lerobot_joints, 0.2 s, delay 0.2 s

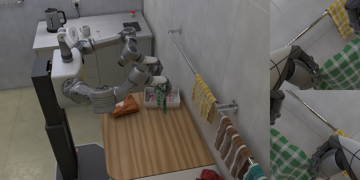R joints 123 87 -124 140 40 -52 95, 593 -254 404, 29 0 -96, 95 8 29, 0, tips 18 48 133, 25 63 135, 7 61 135, -11 59 130. L joints 91 31 -69 122 43 -104 97, 593 -73 404, 29 0 -96, -95 9 -29, 0, tips 18 -47 132, 26 -61 135, 6 -60 134, -12 -53 130. Torso joints 764. Base. Camera 240 -1406 1400, 12 76 -63, 98 -18 -3
{"right_j1.pos": 123.3, "right_j2.pos": 86.9, "right_j3.pos": -124.4, "right_j4.pos": 139.8, "right_j5.pos": 39.5, "right_j6.pos": -52.4, "right_j7.pos": 94.8, "right_grip.pos": 0, "right_thumb_x.pos": 18.3, "right_thumb_y.pos": 48.0, "right_thumb_z.pos": 132.6, "right_index_x.pos": 24.9, "right_index_y.pos": 62.6, "right_index_z.pos": 135.4, "right_middle_x.pos": 6.7, "right_middle_y.pos": 61.3, "right_middle_z.pos": 134.9, "right_ring_x.pos": -11.4, "right_ring_y.pos": 59.5, "right_ring_z.pos": 129.9, "left_j1.pos": 90.8, "left_j2.pos": 31.0, "left_j3.pos": -68.9, "left_j4.pos": 122.3, "left_j5.pos": 43.2, "left_j6.pos": -103.6, "left_j7.pos": 96.5, "left_grip.pos": 0, "left_thumb_x.pos": 18.1, "left_thumb_y.pos": -47.0, "left_thumb_z.pos": 132.4, "left_index_x.pos": 26.0, "left_index_y.pos": -61.3, "left_index_z.pos": 134.9, "left_middle_x.pos": 6.4, "left_middle_y.pos": -60.5, "left_middle_z.pos": 134.3, "left_ring_x.pos": -11.5, "left_ring_y.pos": -53.0, "left_ring_z.pos": 129.9, "t1.pos": 763.7, "forward.pos": 0.0, "left.pos": 0.0, "turn_left.pos": 0.0}

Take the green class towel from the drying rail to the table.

{"right_j1.pos": 115.7, "right_j2.pos": 87.8, "right_j3.pos": -125.0, "right_j4.pos": 141.9, "right_j5.pos": 31.6, "right_j6.pos": -52.3, "right_j7.pos": 98.0, "right_grip.pos": 0, "right_thumb_x.pos": 20.2, "right_thumb_y.pos": 69.7, "right_thumb_z.pos": 122.1, "right_index_x.pos": 22.7, "right_index_y.pos": 47.4, "right_index_z.pos": 129.2, "right_middle_x.pos": 6.1, "right_middle_y.pos": 53.5, "right_middle_z.pos": 131.4, "right_ring_x.pos": -11.4, "right_ring_y.pos": 59.6, "right_ring_z.pos": 129.6, "left_j1.pos": 87.1, "left_j2.pos": 28.5, "left_j3.pos": -72.5, "left_j4.pos": 123.7, "left_j5.pos": 40.4, "left_j6.pos": -104.0, "left_j7.pos": 100.0, "left_grip.pos": 0, "left_thumb_x.pos": 20.0, "left_thumb_y.pos": -69.4, "left_thumb_z.pos": 121.7, "left_index_x.pos": 22.5, "left_index_y.pos": -47.2, "left_index_z.pos": 129.0, "left_middle_x.pos": 6.1, "left_middle_y.pos": -55.0, "left_middle_z.pos": 131.7, "left_ring_x.pos": -11.5, "left_ring_y.pos": -54.2, "left_ring_z.pos": 130.0, "t1.pos": 763.6, "forward.pos": 0.2, "left.pos": 0.0, "turn_left.pos": 0.0}
